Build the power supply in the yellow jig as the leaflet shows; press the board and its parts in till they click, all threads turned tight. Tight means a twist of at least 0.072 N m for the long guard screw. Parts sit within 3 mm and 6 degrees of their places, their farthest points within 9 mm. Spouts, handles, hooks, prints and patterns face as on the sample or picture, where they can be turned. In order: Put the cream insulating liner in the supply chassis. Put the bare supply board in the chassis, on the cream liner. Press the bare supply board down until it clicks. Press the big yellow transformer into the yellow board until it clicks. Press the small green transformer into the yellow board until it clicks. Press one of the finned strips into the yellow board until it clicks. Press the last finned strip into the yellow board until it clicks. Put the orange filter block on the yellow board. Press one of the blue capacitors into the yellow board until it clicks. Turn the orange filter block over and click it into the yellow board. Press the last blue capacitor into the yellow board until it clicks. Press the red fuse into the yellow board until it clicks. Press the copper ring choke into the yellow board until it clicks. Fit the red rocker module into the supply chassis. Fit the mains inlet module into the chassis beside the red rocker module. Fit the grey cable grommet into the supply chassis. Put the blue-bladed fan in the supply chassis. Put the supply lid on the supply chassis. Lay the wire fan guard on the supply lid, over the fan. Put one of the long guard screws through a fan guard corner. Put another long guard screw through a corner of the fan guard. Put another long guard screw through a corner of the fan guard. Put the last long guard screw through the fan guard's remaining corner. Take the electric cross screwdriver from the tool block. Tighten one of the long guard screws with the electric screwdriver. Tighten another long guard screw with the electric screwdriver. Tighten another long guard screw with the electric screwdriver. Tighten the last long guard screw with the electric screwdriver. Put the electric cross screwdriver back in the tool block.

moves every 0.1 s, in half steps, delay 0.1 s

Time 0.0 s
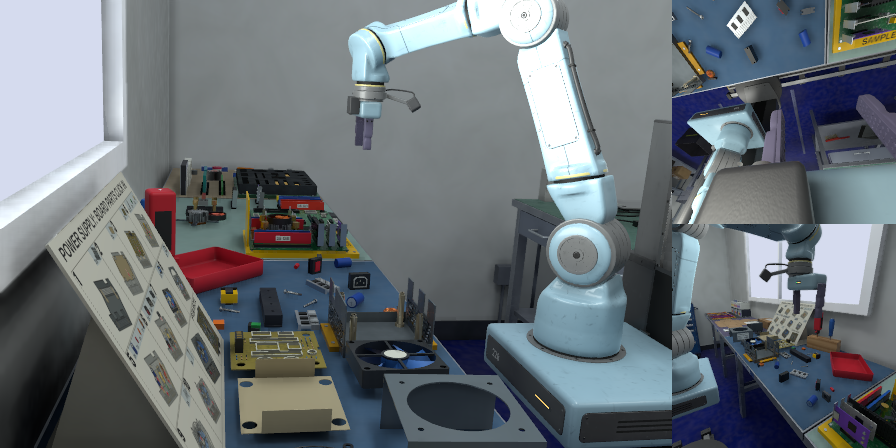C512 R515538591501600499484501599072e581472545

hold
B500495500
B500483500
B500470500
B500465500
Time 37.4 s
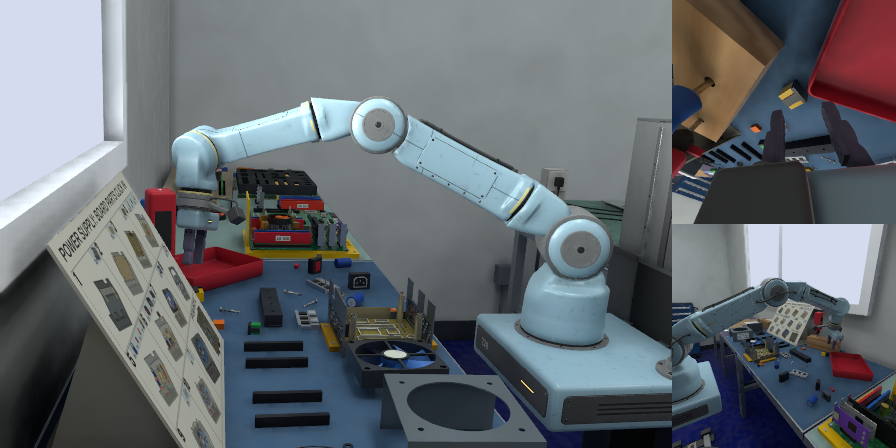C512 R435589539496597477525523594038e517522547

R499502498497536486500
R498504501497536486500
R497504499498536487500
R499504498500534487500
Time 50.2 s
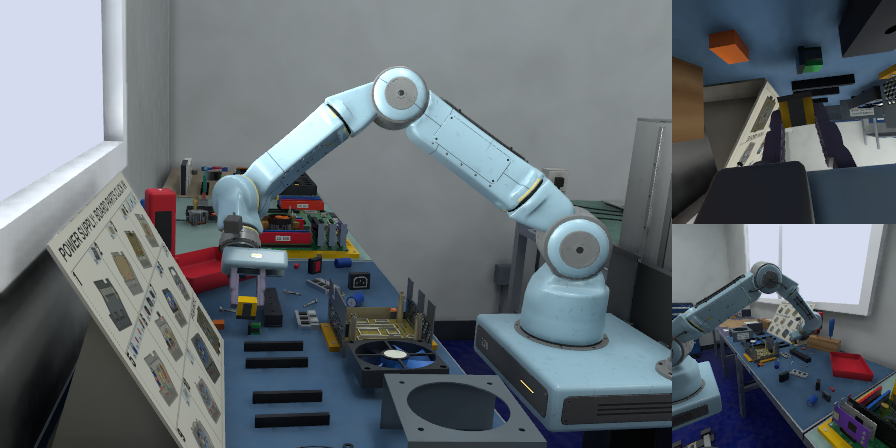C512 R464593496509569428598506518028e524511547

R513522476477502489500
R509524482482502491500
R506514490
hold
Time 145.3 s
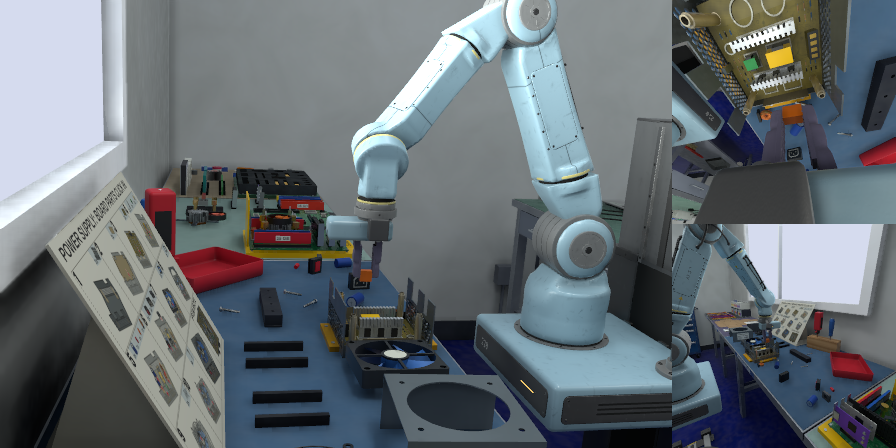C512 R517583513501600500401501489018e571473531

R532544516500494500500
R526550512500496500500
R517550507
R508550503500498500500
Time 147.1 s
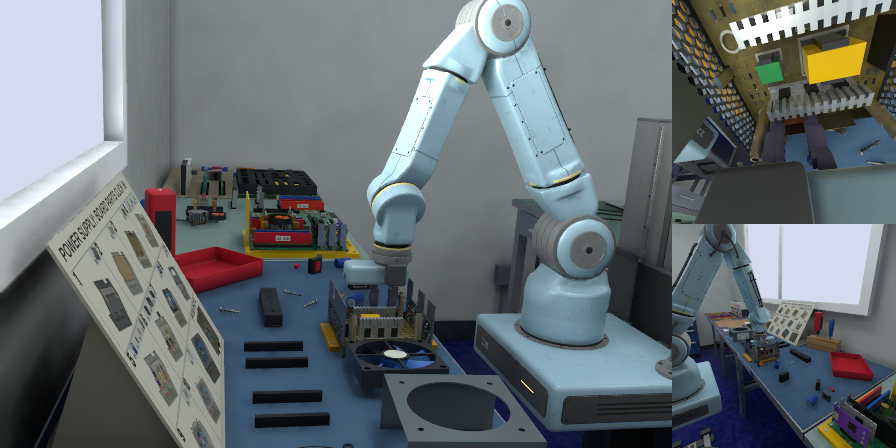C512 R525602517500600500401500485018e560478530

hold
R500510500
R500516500
R500524500
R500530500
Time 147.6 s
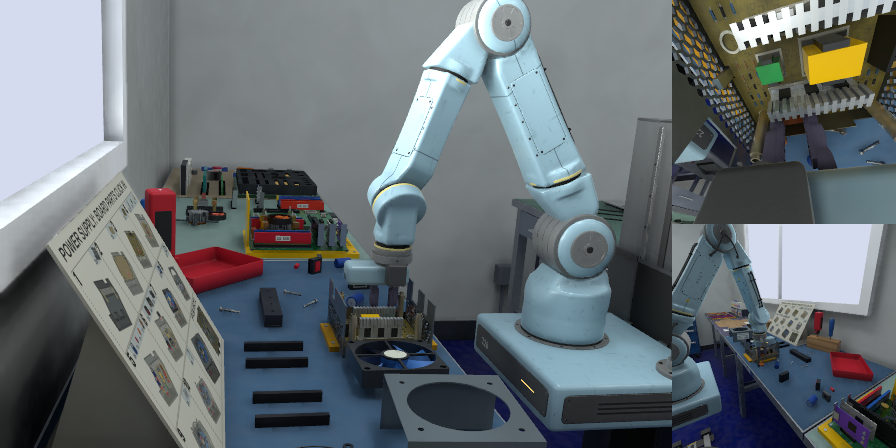C512 R525602517500600500401500485018e559478529

R500532500501500497500
hold
hold
R500516500499500498500
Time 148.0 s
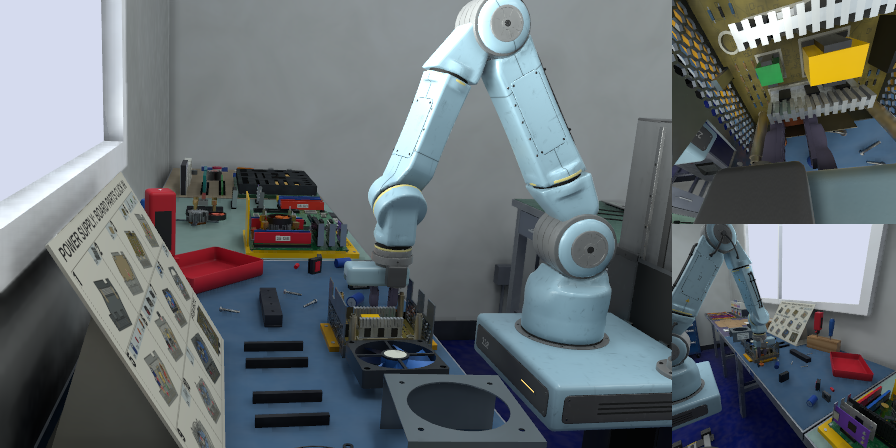C512 R525602517499600500401499485018e559478529

R502504499500500500510
R502502499500500500506
hold
hold
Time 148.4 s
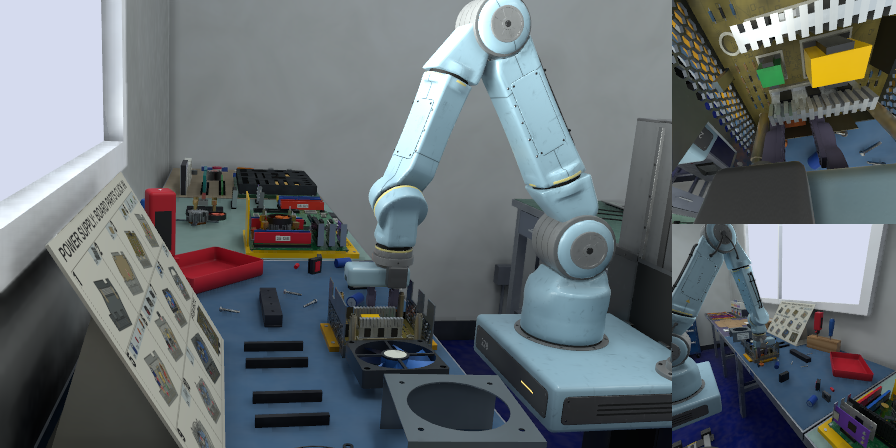C512 R525603516499600500401499485025e560478529

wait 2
R503500501
R504498503
R503486501
R500474500
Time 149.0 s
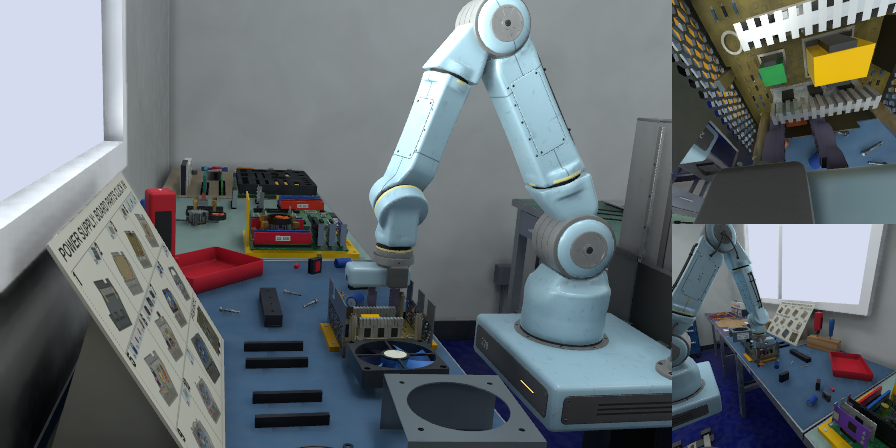C512 R525603517500600500401500485025e560478529

R500458500
R500446504500502500500
R496442524499510503500
R490448549499520507505
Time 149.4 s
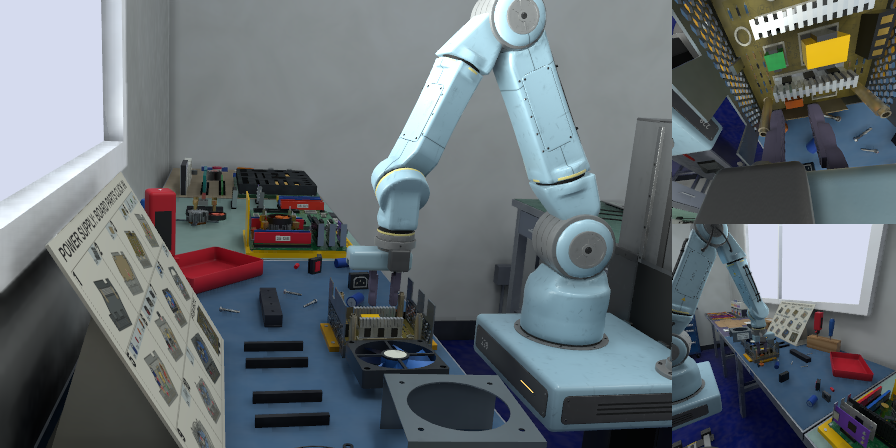C512 R526594517499600500401499485025e568474531

R486470567499526507500
R485490574500530509500
R482502582498532510500
R485504587497534512500
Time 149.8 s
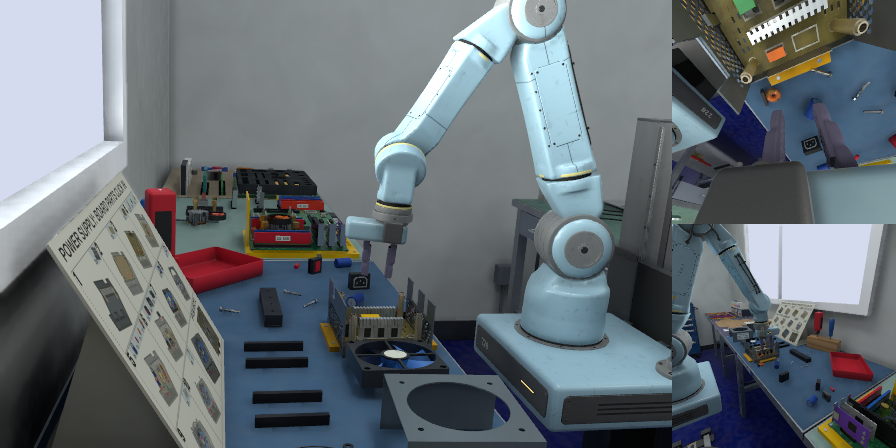C512 R523587530494600500400494503030e576471536

R484504590497536512500
R483504588494536512500
R483504588494534512500
R484504590494534512500
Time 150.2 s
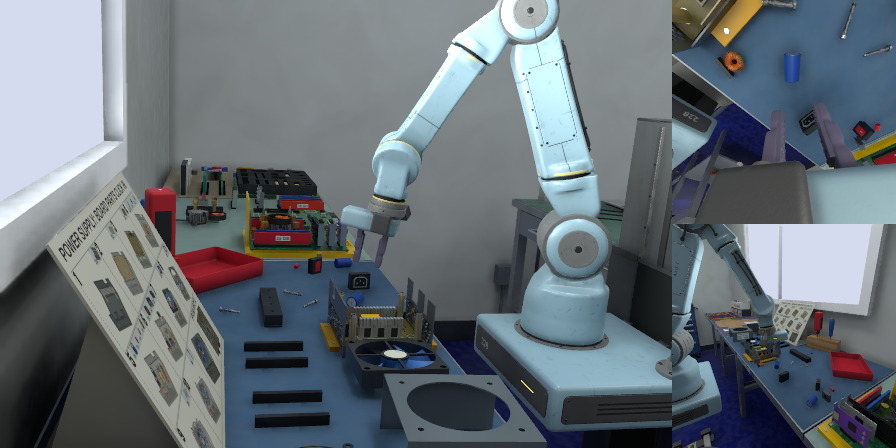C512 R520588549485599500406485530030e576471543

R483504588494534512500
R482504591493536512500
R483504588492534511500
R483502588490534512500
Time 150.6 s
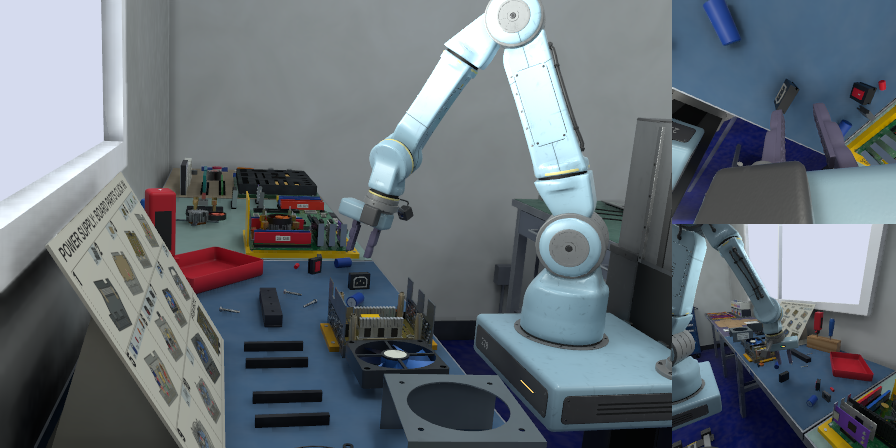C512 R517589568476597500418480554030e574473552

R483502588490534512500e494514552
R483504588490534512500e494516552
R481504585490532512500e498518555
R484502581490530512500e502518555
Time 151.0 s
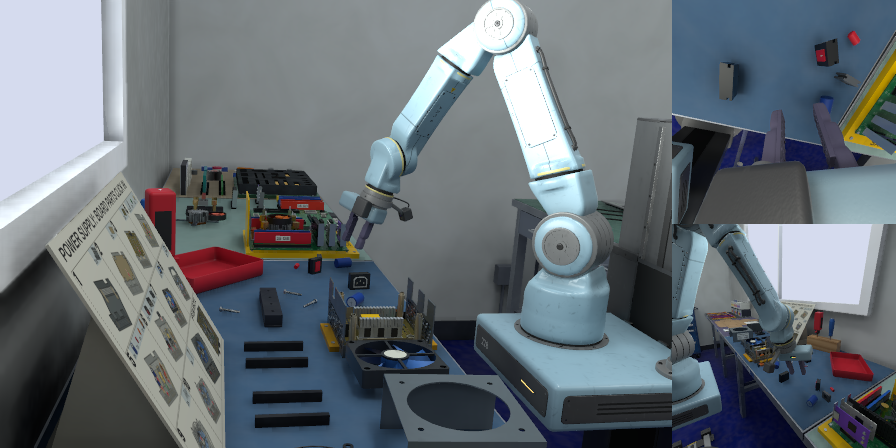C512 R513589588468595500437478574030e573476564

R489502565491524509500e501514544
R491502546493518508500
R496500524
hold
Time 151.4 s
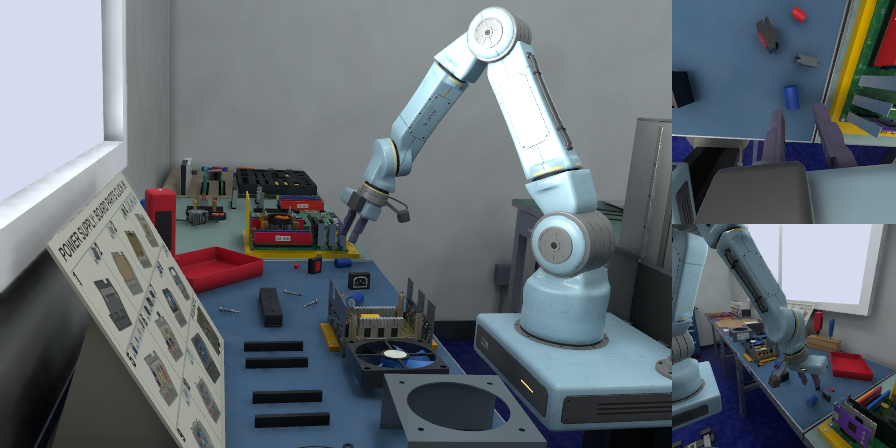C512 R511590602462592501453480586030e574479573

R499500498
hold
hold
R500500500
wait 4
R500522500500504500500
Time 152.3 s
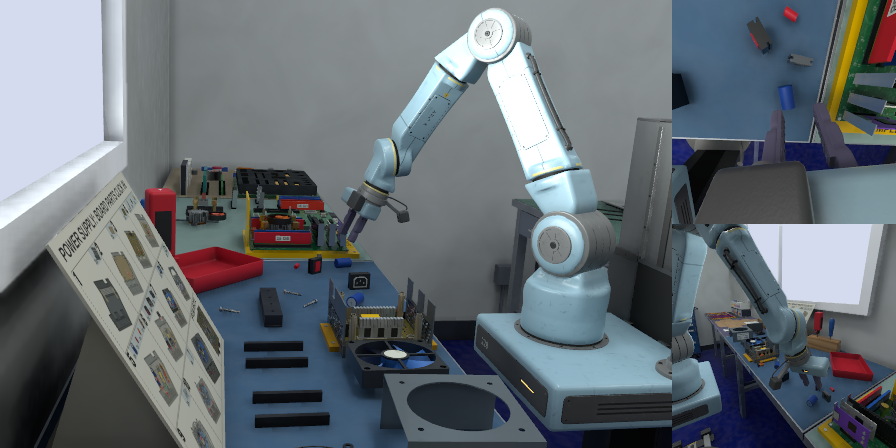C512 R511590603461592501454480586030e574479574

R500544500500506500500
R498554501
R500556500
R500546500
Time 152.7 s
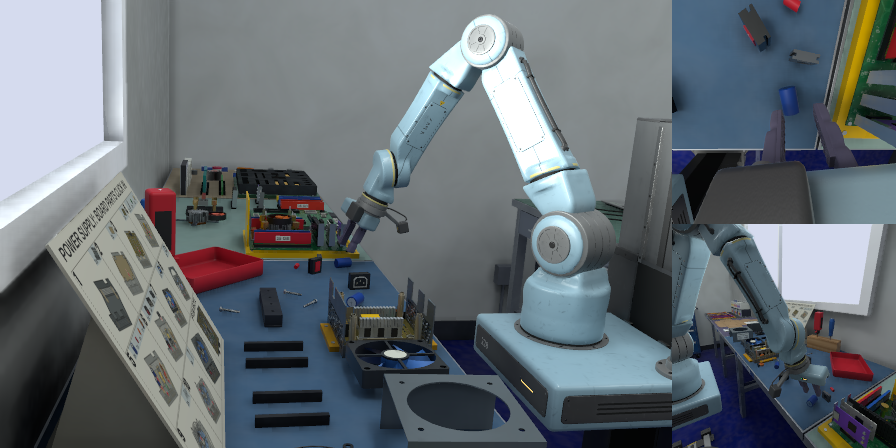C512 R510597603461592502456480588030e572483580

R500532500
R499514503
R498504505
hold
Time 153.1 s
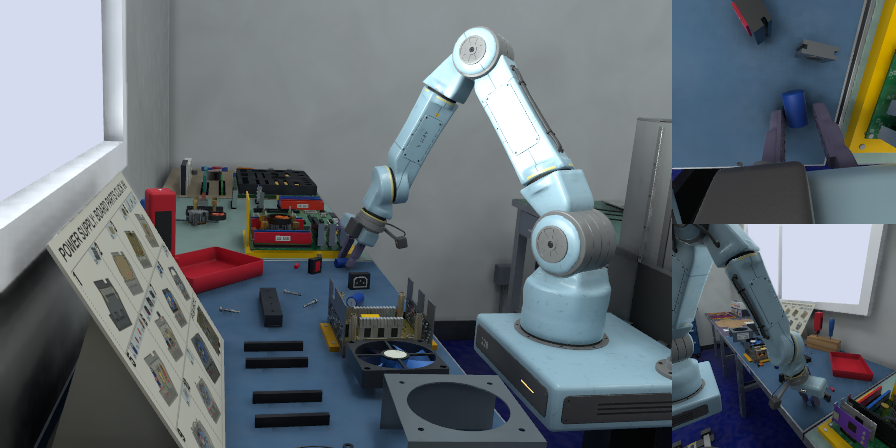C512 R511605603461592502456480588030e570487586

hold
R500500500500500500470
hold
hold
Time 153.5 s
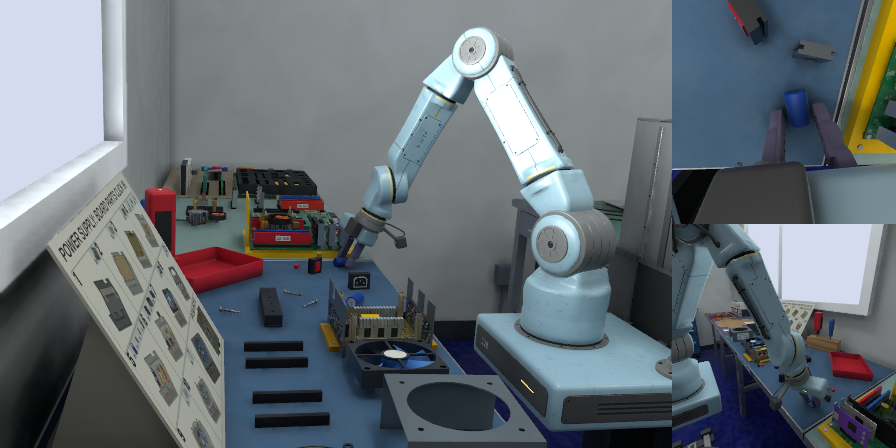C512 R510605604461592502456480588027e570488586

hold
hold
hold
hold
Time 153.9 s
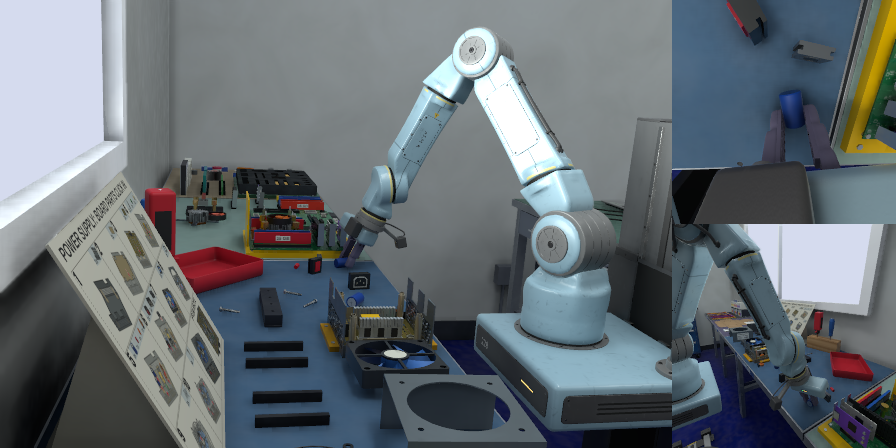C512 R510604604461592502456480588020e570488587

hold
R500488496498496492500
R500478491498492483500
R499478485498488477500
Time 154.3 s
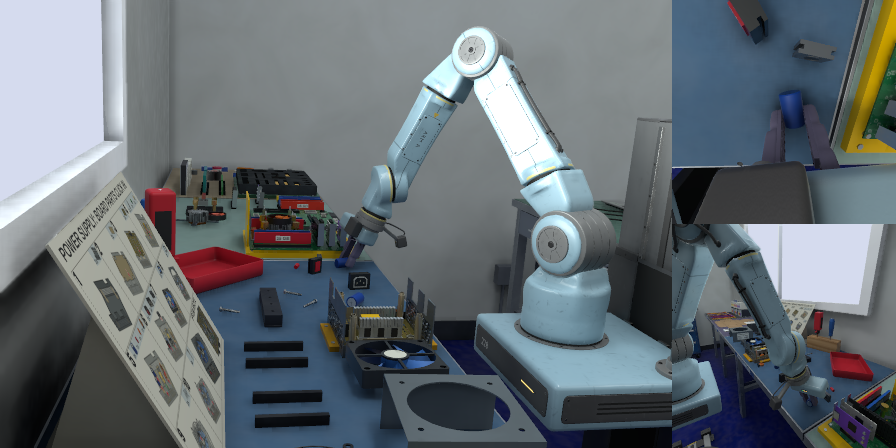C512 R510604604462592502456480588020e568487584

R501484484495486471500
R501488484492484466500
R501490484494482465500
R501492484497480466500
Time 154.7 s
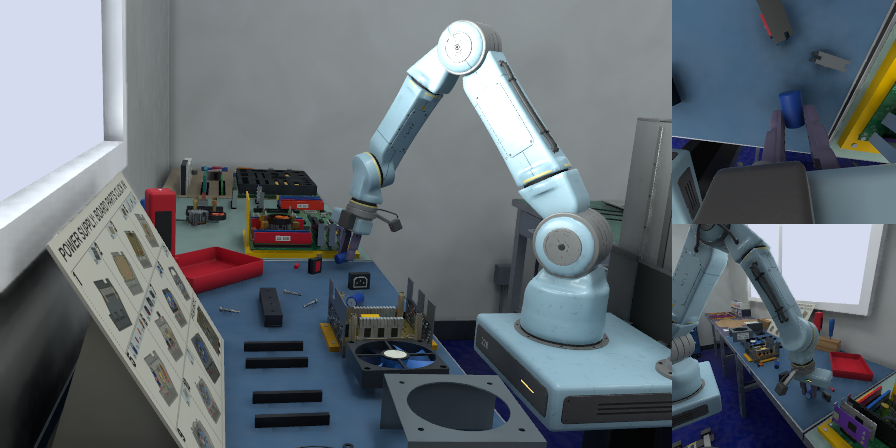C512 R510600600483598494444495582020e559485571

R499490480497478466500
R498492479502478468500
R498494479510476471500
R496496478515474475500
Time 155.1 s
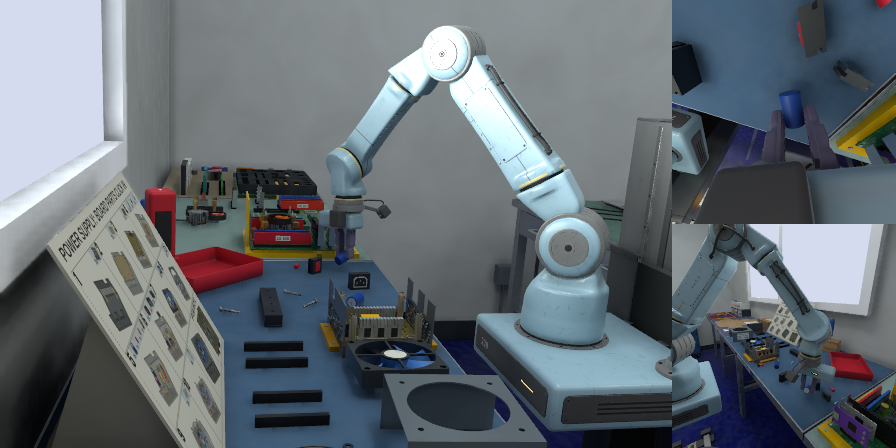C512 R510598597506599491434510574020e550488565

R494496478517474476500
R495496480517474476500
R495496480517474476500
R496498482520474477500
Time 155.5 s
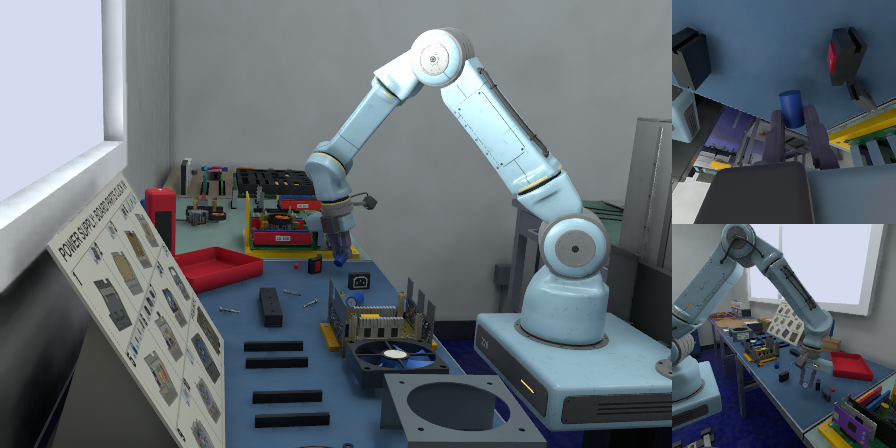C512 R509597592527596507422518560020e544490555

R496496482524474482500
R494498483528476489500
R494500487530478492500e486510434
R493500490530478494500e486512429
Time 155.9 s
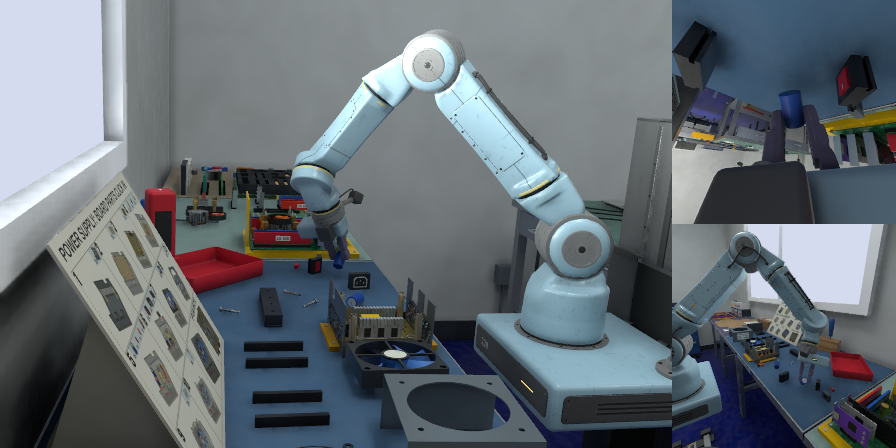C512 R508596588537589525415521549020e539492544

R491498491531478496500e488512430
R494500492534480497500e488516430
R493502490535480499500
R494502492535480499500
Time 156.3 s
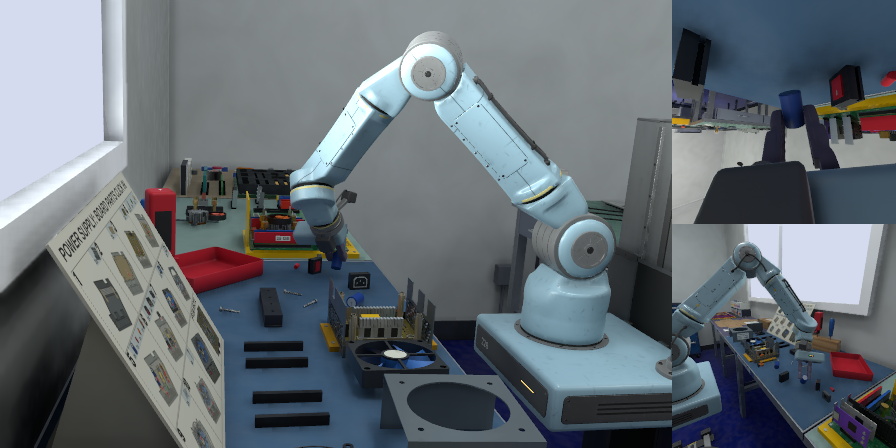C512 R507596586534577554408513538020e536496529

R495504494535482499500
R492506493536482500500
R492504493536484500500
R495502494536484500500
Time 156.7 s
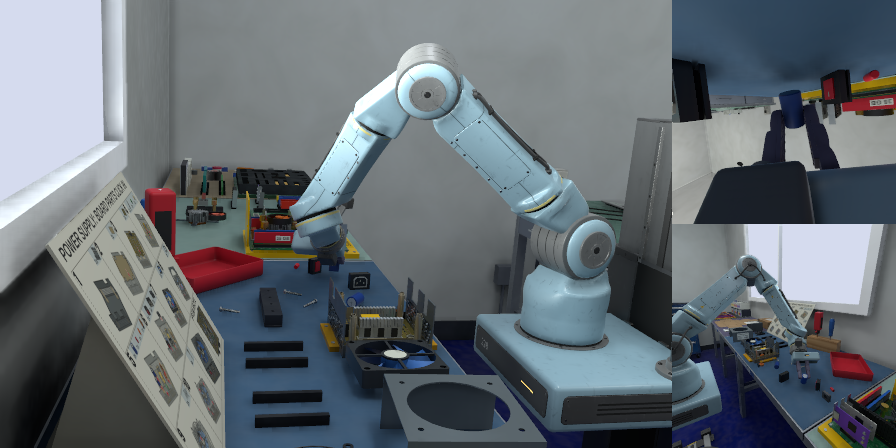C512 R505597585525560576404506527020e532503513

R495504494535486499500
R495504494528488498500
R496502495521492498500
R499500498
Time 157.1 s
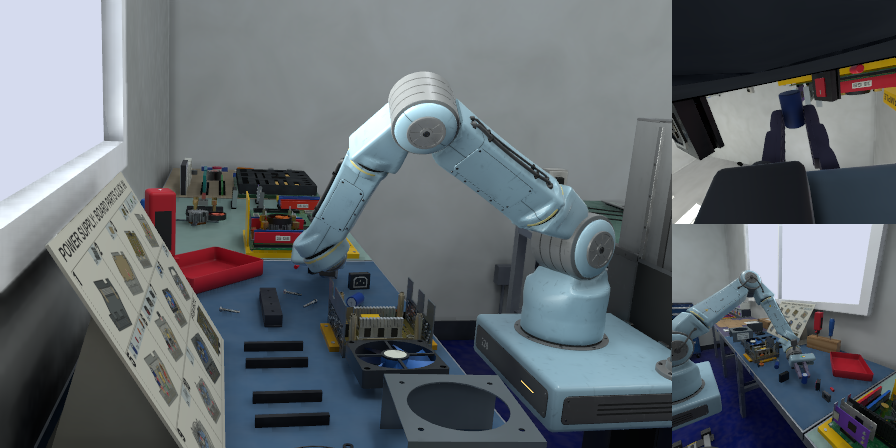C512 R504597584517539591402502517020e530514498

hold
R500500500500500500500
hold
hold
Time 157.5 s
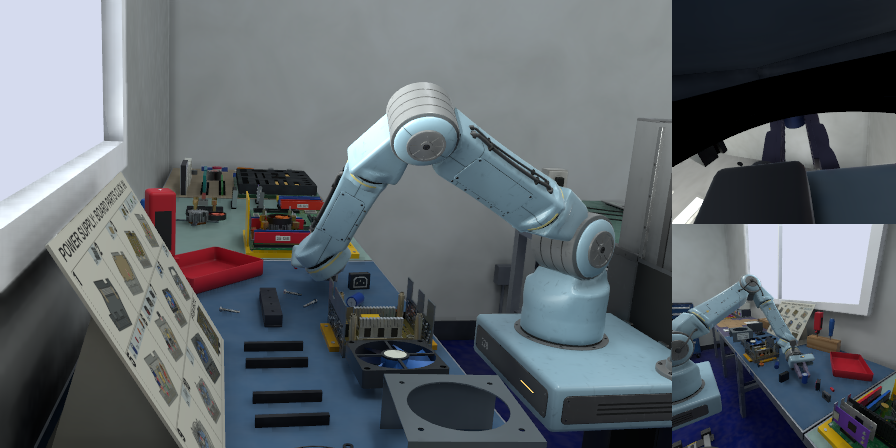C512 R504597583515534593401501516020e529517495

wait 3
R500506500
R500512500
R500516500
R500514500500500500510
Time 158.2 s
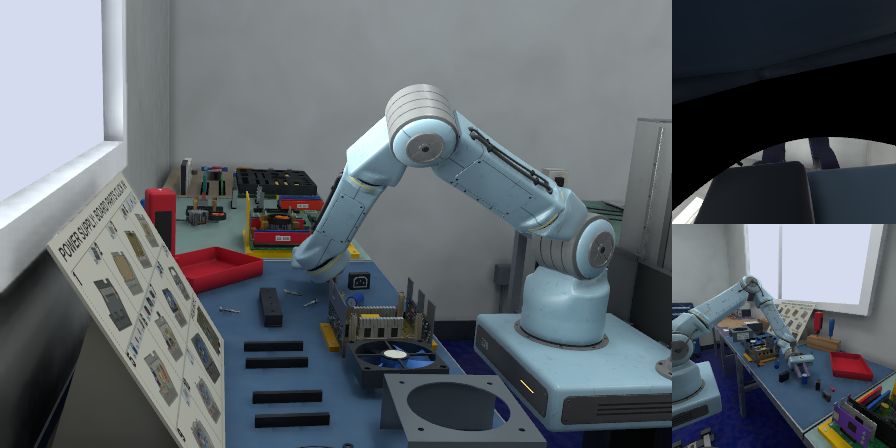C512 R504598583515534593401501516020e529518494

hold
hold
R500500500
hold
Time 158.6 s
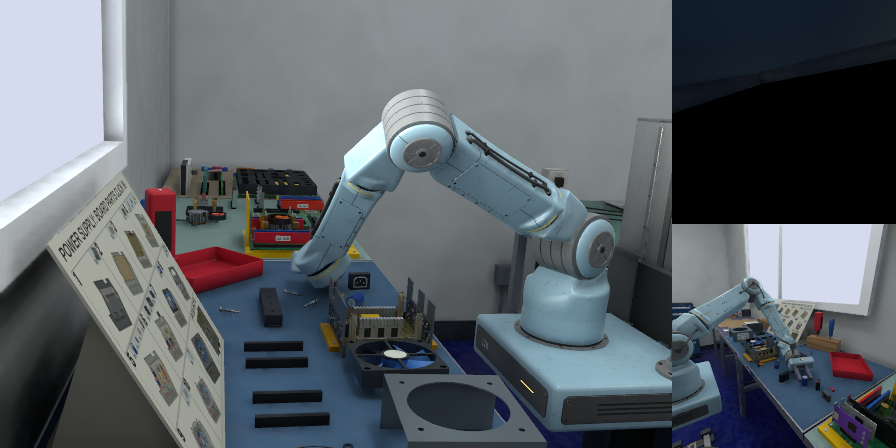C512 R504600583515534593401501516030e528520494

R502500499
R504500500
R504498500492500502500
R502500499481500502500
R502500499473502504500
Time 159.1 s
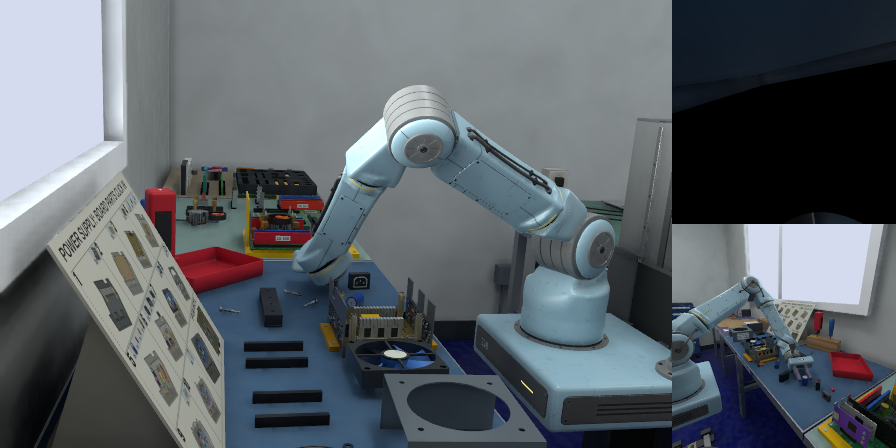C512 R504600583515538591401501516030e528518495

R500500500470504506500
R500500500466504508500
R500500500463502507500
R500500500463502507500
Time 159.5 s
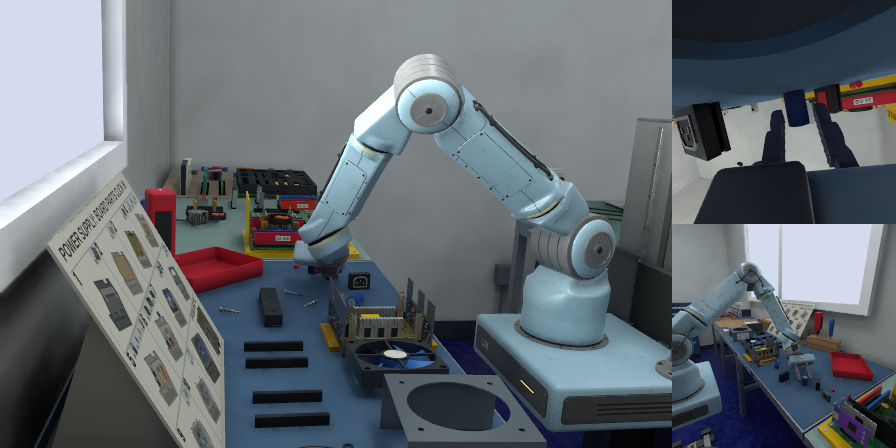C512 R504600583515559579402500518030e532506506

R500500500463504507500
R500500500463504507500
R500500500463502507500
R499500498463502507500
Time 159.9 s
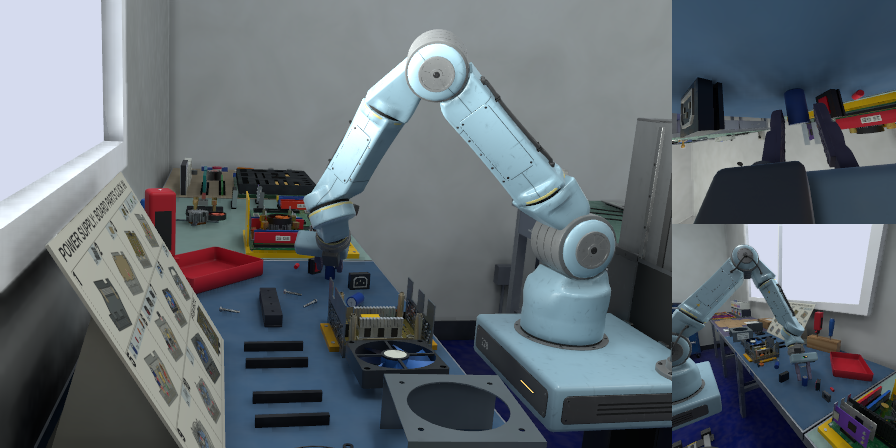C512 R504600583513577563402500520030e537495523

R500500500463504507500
R500500500466504508500
R500500500464504509500
R501498497463502507500
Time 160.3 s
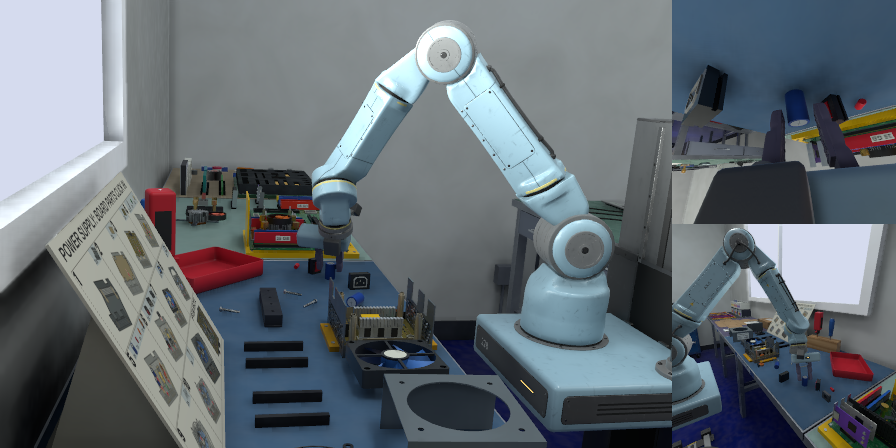C512 R504601582508592537403500523030e544488540

R500498500463502507500
R500500500465502506500
R500500500467504505500
R499500498473504504500
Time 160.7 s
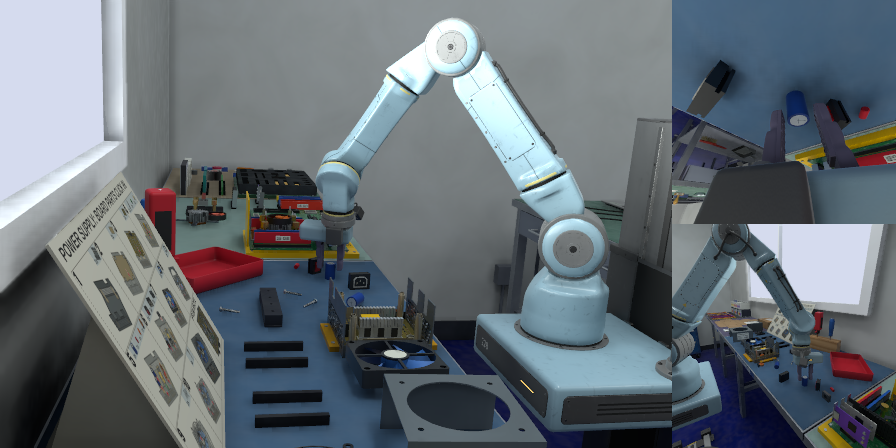C512 R504600582503599512403500524030e550486556

R500500500480502505500
R497500499490500503500
R496500500
hold
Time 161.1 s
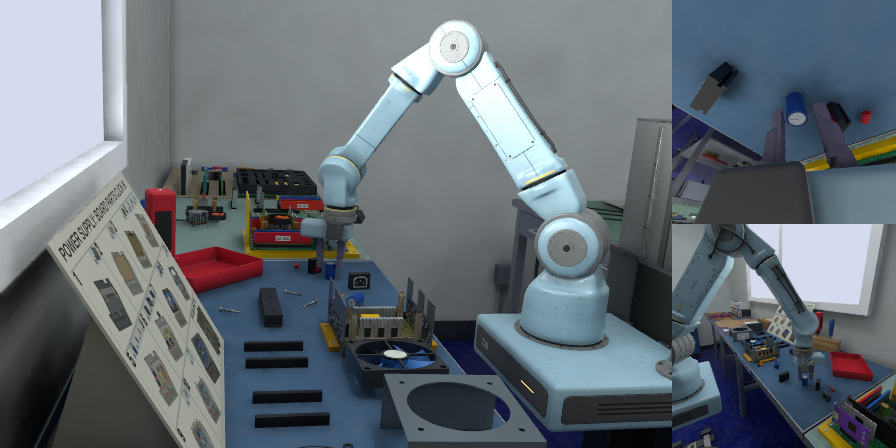C512 R504600582501600500403501525030e553486565

hold
R501500502500500500470
hold
R500500500
hold
